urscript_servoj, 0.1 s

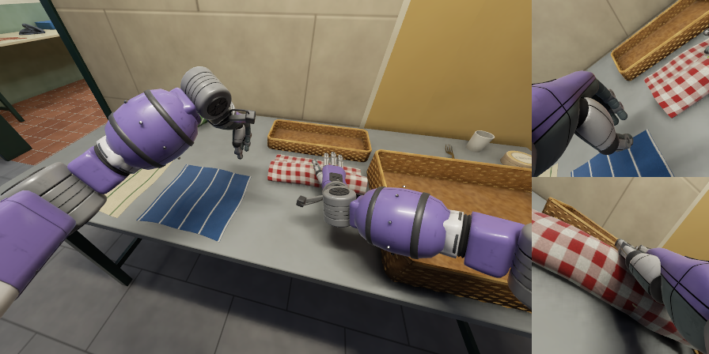R joints 100 23 -103 82 -1 -58 103, 674 -47 3, 48 1 -88, 88 -1 48, 31, tips 60 102 74, 26 143 97, 4 153 102, -18 145 97. L joints 87 41 -46 97 43 -84 39, 618 201 134, 0 0 -100, -100 0 0, 22, tips 15 -28 124, 21 -65 126, 4 -65 125, -12 -66 122. Torso joints 386. Base. Head 14 43. Camera 179 20 470, 71 18 -68, 25 -97 0
servoj([1.7425, 0.4057, -1.7996, 1.4388, -0.0189, -1.0192, 1.8049]) # right
rq_move(173) # right
set_thumb([0.060, 0.102, 0.074]) # right
set_index([0.026, 0.143, 0.097]) # right
set_middle([0.004, 0.153, 0.102]) # right
set_ring([-0.018, 0.145, 0.097]) # right
servoj([1.5227, 0.7101, -0.8080, 1.6960, 0.7493, -1.4602, 0.6836]) # left
rq_move(195) # left
set_thumb([0.015, -0.028, 0.124]) # left
set_index([0.021, -0.065, 0.126]) # left
set_middle([0.004, -0.065, 0.125]) # left
set_ring([-0.012, -0.066, 0.122]) # left
set_torso([0.386])
set_base([0.000, 0.000, 0.0000])
set_head([0.2513, 0.7516])

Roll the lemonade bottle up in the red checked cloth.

servoj([1.7566, 0.3682, -1.8230, 1.3644, 0.0109, -0.9840, 1.7937]) # right
rq_move(168) # right
set_thumb([0.059, 0.101, 0.077]) # right
set_ring([-0.018, 0.145, 0.098]) # right
servoj([1.5252, 0.7086, -0.8076, 1.6921, 0.7504, -1.4601, 0.6813]) # left
set_thumb([0.015, -0.027, 0.124]) # left
set_middle([0.004, -0.066, 0.126]) # left
set_ring([-0.012, -0.065, 0.121]) # left
set_torso([0.385])
